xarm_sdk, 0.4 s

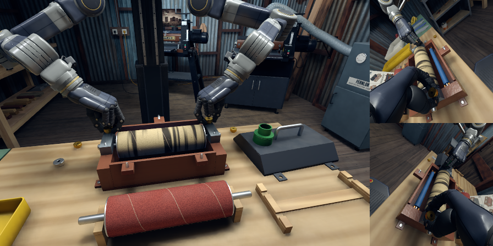R 419 -146 115, -1 0 -100, 4 100 0, 18, tips 16 31 124, 24 63 125, 6 64 125, -10 42 57, -21 40 52. L 419 157 116, 0 0 -100, -7 100 0, 18, tips 15 -31 124, 24 -64 125, 6 -64 125, -9 -41 57, -22 -42 51. Base. Camera 931 -14 397, -86 16 -48, 18 98 0
right.set_servo_cartesian([419.3, -145.6, 115.3, -179.7, -0.5, 177.5])
right.set_gripper_position(155)
right.move_thumb(15.7, 30.6, 123.7)
right.move_index(24.0, 62.5, 125.0)
right.move_middle(6.1, 63.8, 124.8)
right.move_ring(-10.0, 41.8, 57.0)
right.move_little(-21.4, 40.4, 52.2)
left.set_servo_cartesian([419.3, 157.0, 116.2, 180.0, -0.1, -176.1])
left.set_gripper_position(160)
left.move_thumb(15.0, -30.8, 124.0)
left.move_index(24.2, -63.9, 125.2)
left.move_middle(6.5, -63.8, 125.3)
left.move_ring(-9.4, -40.8, 57.2)
left.move_little(-21.6, -41.6, 51.4)
base.move(0.0, 0.0, 0.0)

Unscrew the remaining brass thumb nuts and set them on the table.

right.set_servo_cartesian([421.4, -144.7, 115.8, -180.0, -0.3, 215.7])
right.set_gripper_position(27)
right.move_thumb(14.7, 45.6, 119.6)
right.move_index(22.3, 54.7, 122.7)
right.move_middle(6.0, 55.5, 121.9)
right.move_ring(-10.2, 42.9, 55.7)
right.move_little(-21.5, 41.6, 51.0)
left.set_servo_cartesian([417.6, 156.2, 115.8, 179.8, -0.1, -138.4])
left.set_gripper_position(25)
left.move_thumb(16.7, -42.5, 120.4)
left.move_index(23.0, -56.9, 123.2)
left.move_middle(5.6, -56.6, 122.3)
left.move_ring(-10.3, -42.7, 55.7)
left.move_little(-21.4, -41.7, 50.9)
base.move(0.1, -0.1, 0.0)
